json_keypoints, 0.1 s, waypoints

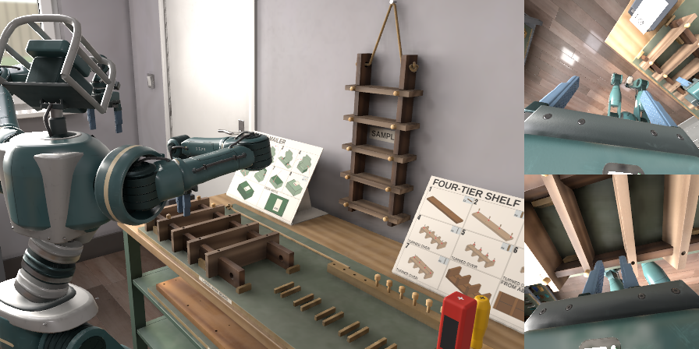R 392 -74 124, 1 0 -100, -40 -91 0, 28. L 408 254 356, 0 0 -100, 0 -100 0, 110. Base. Camera -692 -939 643, 84 46 -28, 48 -88 0
{"right": {"points": [390.9, -73.3, 244.2, 401.6, -51.6, 124.3, 382.1, -95.8, 124.3]}, "left": {"points": [408.0, 254.4, 476.0, 408.1, 189.2, 356.0, 408.0, 319.2, 355.9]}, "base": [0.0, 0.0, 0.000]}

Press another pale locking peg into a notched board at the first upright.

{"right": {"points": [388.3, -179.6, 241.1, 398.1, -157.9, 121.0, 378.9, -202.3, 121.2]}, "left": {"points": [407.8, 254.1, 476.4, 407.9, 189.0, 356.4, 407.9, 319.0, 356.3]}, "base": [0.2, 0.4, 0.000]}
